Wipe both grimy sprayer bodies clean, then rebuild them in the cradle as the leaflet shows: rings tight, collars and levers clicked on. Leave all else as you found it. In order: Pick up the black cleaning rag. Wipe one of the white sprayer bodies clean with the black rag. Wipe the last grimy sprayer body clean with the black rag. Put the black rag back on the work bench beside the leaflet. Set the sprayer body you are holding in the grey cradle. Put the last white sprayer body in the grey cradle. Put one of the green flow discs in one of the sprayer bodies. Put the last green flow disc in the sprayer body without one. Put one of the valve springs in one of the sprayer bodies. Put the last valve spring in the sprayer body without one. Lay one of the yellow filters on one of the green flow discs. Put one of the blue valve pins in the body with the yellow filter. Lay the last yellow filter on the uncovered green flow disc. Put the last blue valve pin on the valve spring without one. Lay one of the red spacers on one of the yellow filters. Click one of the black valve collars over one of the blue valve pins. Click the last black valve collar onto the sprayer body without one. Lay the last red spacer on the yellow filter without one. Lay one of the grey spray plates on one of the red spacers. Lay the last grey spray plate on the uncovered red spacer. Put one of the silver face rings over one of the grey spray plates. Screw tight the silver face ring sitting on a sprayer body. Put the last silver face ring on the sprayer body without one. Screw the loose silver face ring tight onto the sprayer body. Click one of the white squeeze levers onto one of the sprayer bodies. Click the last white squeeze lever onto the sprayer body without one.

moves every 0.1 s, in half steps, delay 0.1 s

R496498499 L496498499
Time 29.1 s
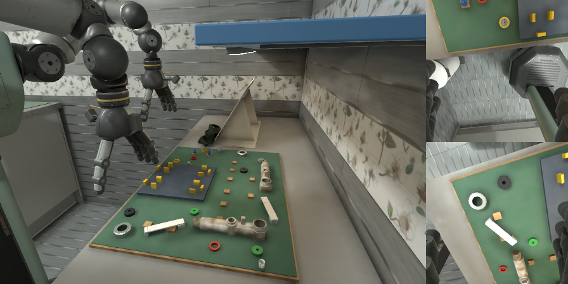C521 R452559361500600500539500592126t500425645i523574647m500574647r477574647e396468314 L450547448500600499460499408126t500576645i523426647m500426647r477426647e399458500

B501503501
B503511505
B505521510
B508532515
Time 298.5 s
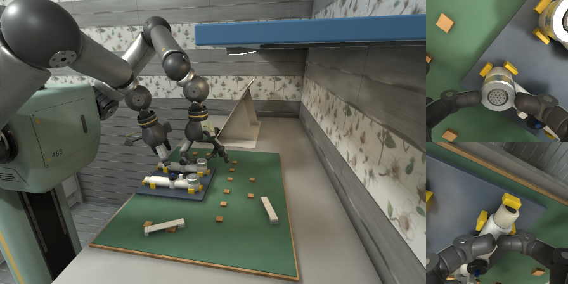C521 R460586421526596509467500595000t500489628i523598633m500507628r477596635e437490345 L490581414503600501409503460032t500527629i523422645m500477630r477419644e450481475

L499500502500480500500t500501500i500498499m500499500r500499499
L499500502500450500500i500499499
L499500502497418501500t500502500e512514503
L498500499497406501500m500498500
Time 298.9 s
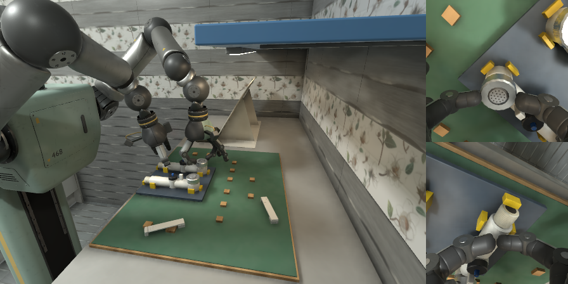C521 R460586421526596509467500595000t500489628i523598633m500507628r477596635e437491345 L490581415502600502423503437033t500528629i523420644m500477630r477419644e452482476

L498500499500404500500
L498500499500404500500m500499500
L496498500500402500500
L496498500500404500500i500492496m500499500r500493496
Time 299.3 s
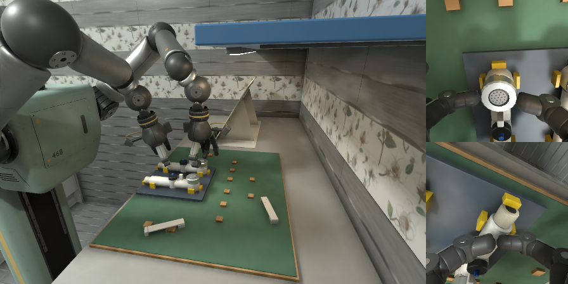C521 R461586421526596509467500595000t500489628i523598633m500507628r477596635e437491345 L490581415500600502486502401036t500529629i523420644m500475630r477419643e455487477

L496500498500406500500t500499500
L498500499502404501500i500493496r500493496e513516499
L498498499502410501500i500492495r500493496
L496498498502444501500r500494496
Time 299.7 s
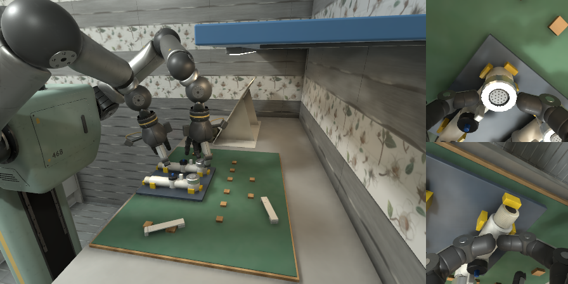C521 R461586421526596509467500595000t500489628i523598633m500507628r477596635e437491345 L489581415498600502555503417037t500529629i523413640m500474630r477412639e458490478

hold
L498500499500498500500i500498499
hold
Li500490493m500502500r500490493
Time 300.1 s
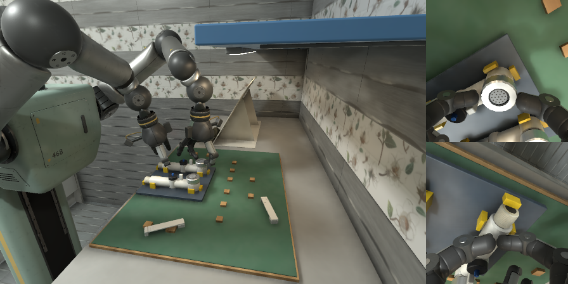C521 R461586421526596509467500595000t500489628i523598633m500507628r477596635e437491345 L489581415497600502568504427036t500528629i523407636m500474630r477407636e459491478

L498498499501506498500
L498498499501512498500t500498500i500494496m500503499r500495496
L497498501500518500500t500496499i500501501m500505498r500502501
L497500501500530500500t500495499i500505504m500505498r500504504
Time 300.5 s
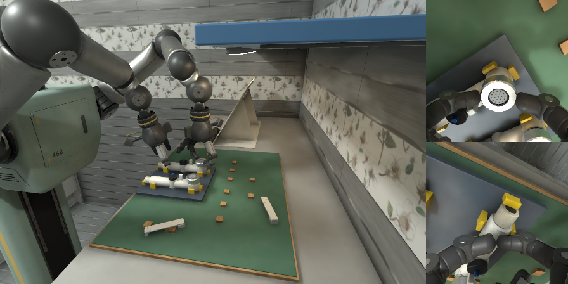C521 R460586421526596509467500595000t500489628i523598633m500507628r477596635e437491345 L489581415498600503563503423034t500528629i523399631m500476630r477400631e458491478

L497500501500562500500i500506505r500503502
L498500499500594500500m500504499r500502501e486480488
L500500500502610501500t500495498i500506504m500505498r500503502
L500500500502614501500t500494498i500505504m500506498r500507504
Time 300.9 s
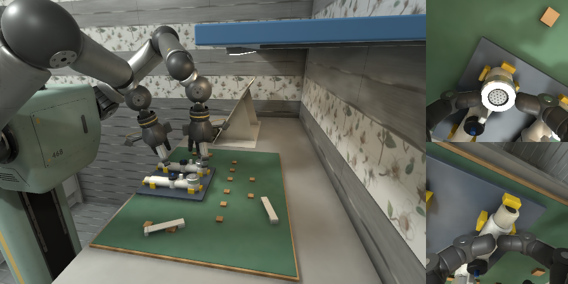C521 R460586421526596509467500595000t500489628i523598633m500507628r477596635e437491345 L489581415500600503514503401032t500527629i523404635m500477630r477405635e456488477

L500500500500616500500i500506504m500508497r500507504
L499500502500616500500t500494498i500507504r500507504
L500498500500616500500i500504502r500507504e480478492
L498500499500608500500i500505503r500506503
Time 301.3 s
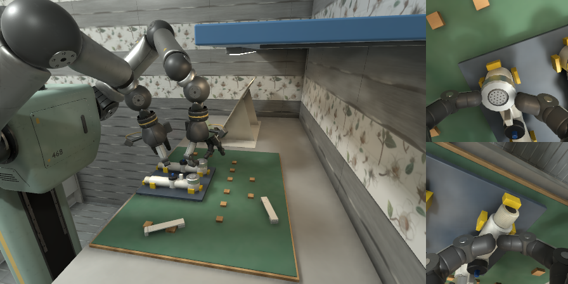C521 R460586421526596509467500595000t500489628i523598633m500507628r477596635e437491345 L490581415502600503432503426032t500527629i523413641m500477630r477413640e453484475

L498500499500566500500i500506503r500506503
Lr500505503
hold
Li500504502r500504502
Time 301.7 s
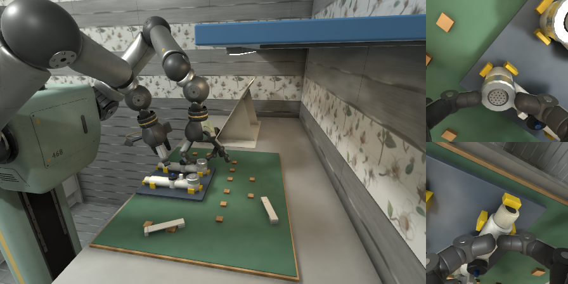C521 R460586421526596509467500595000t500489628i523598633m500507628r477596635e436491345 L490581414503600501409503459032t500527629i523418643m500477630r477419644e450481474

Lt500495499m500506498r500502501
L499500502500494500500t500498499i500501500m500502499r500499500
L499500502500484500500t500501500i500498499m500499500r500498499
L497500501498452499500
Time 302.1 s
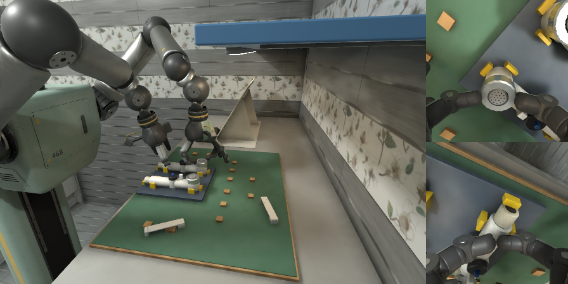C521 R460586421526596509467500595000t500489628i523598633m500507628r477596635e436491345 L490581415503600502411503454032t500527629i523421644m500477630r477420644e450481475

L497500501498420499500t500501500m500498500
L499498502497406501500t500501500
L498498499499402502500t500501500
L498500499500402500500t500501500e515516500
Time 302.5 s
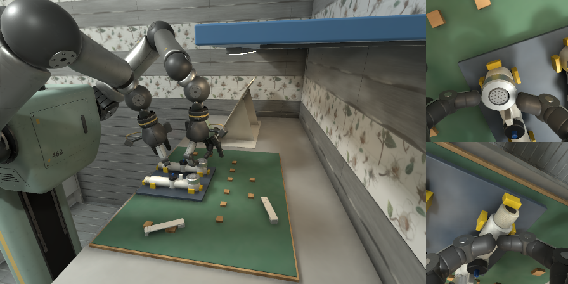C521 R461586421526596509467500595000t500489628i523598633m500507628r477596635e436491345 L490581415501600502459502409035t500528629i523419644m500476630r477420644e454485477

L496500498500404500500i500496498m500499500r500496498
L496498500500404500500
L497500501502404501500t500499500i500492495r500491495
L498500499502404501500i500488492r500488493
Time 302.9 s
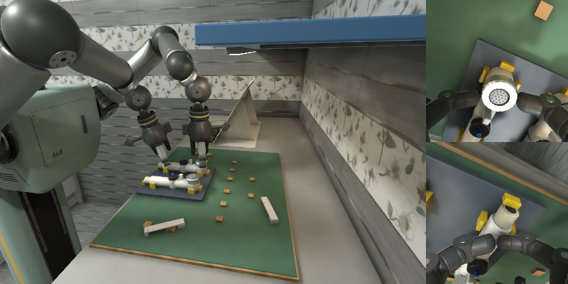C521 R461586421526596509467500595000t500489628i523598633m500507628r477596635e437491345 L489581415499600502522502402036t500529629i523416642m500475630r477417642e456488478

L496500498502408501500r500489493e512516498
L496498498500446500500
L498498499500482500500
hold
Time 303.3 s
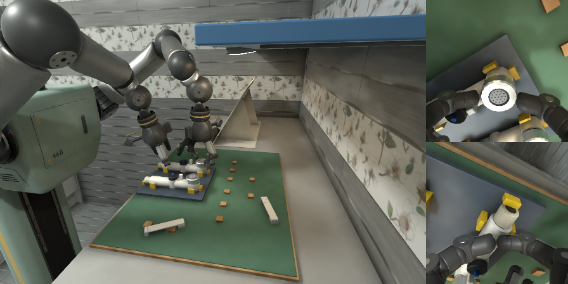C521 R460586421526596509467500595000t500489628i523598633m500507628r477596635e436491345 L489581415498600502568503427036t500528629i523405635m500475630r477405635e458491478

hold
L497498501501506498500i500493494m500501501r500493494
L497498501501512498500
L498500499500518500500t500497499i500495497m500503499r500496497
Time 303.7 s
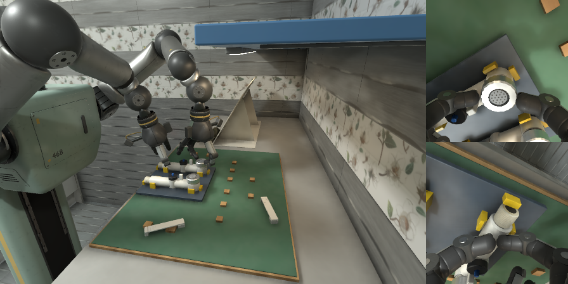C521 R460586421526596509467500595000t500489628i523598633m500507628r477596635e436491345 L489581415498600502565503424035t500528629i523400631m500475631r477400631e458491478

L498500499500530500500t500496499i500502502m500505498r500503502
L498498499500562500500i500504504m500504498r500505504
L498498499502594501500t500495499i500506505m500504499r500506505
L497500501502610501500i500506505m500505499r500505504e485476485
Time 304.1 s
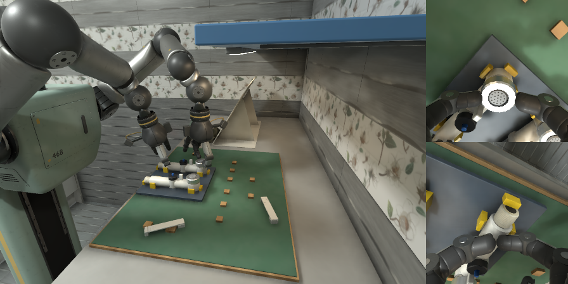C521 R460586421526596509467500595000t500489628i523598633m500507628r477596635e436491345 L490581415499600503535503406032t500527629i523401632m500478629r477403633e457489478

L497500501500616500500t500494498i500506505m500506498r500507505
L497500501500618500500t500493498i500507505m500507497r500507504
L497500501500618500500r500507504
L498500499502618501500r500507504
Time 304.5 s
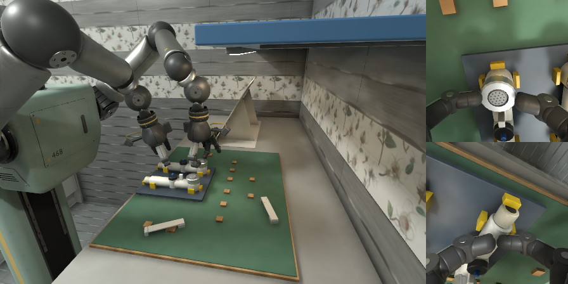C521 R460586421526596509467500595000t500489628i523598633m500507628r477596635e437490345 L490581415502600503451503413032t500527629i523409638m500478630r477410638e454485476

L497500501502610501500i500504502r500506503e480480490
L499500502500566500500i500504503r500505503
L499500502500524500500t500494498i500505503m500508497r500505503
L499500502
